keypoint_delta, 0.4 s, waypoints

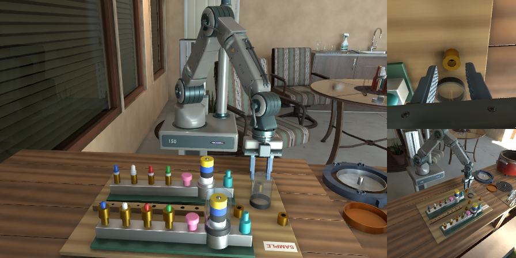R 210 443 791, 0 100 -9, 100 0 -4, 38. Base. Camera 1308, 0 34 94, 100 0 0

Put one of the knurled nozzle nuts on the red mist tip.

R500536501501500500501499500 B500500500
